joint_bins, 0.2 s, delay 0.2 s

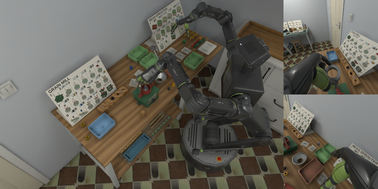R joints 125 73 -86 111 -87 87 -126, 435 -313 316, 4 25 -97, 98 -18 0, 96, tips 15 -12 123, 21 106 124, 4 106 125, -13 107 122, -28 104 102. L joints 120 24 -100 83 69 -90 129, 623 127 304, 47 -25 -85, -47 -88 0, 35, tips 15 -11 124, 15 -78 125, 6 -45 63, -10 -43 56, -22 -42 51. Torso joints 339. Base. Camera 436 937 1287, 13 -57 -81, -98 -21 -1

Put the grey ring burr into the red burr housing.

128 128 128 128 128 128 128 255 128 128 128 128 128 128 128 128 128 128 128 128 128 128 128 125 117 128 128 127 123 139 53 128 128 128 128 128 128 128 128 128 128 128 128 128 128 128 128 128 128 128
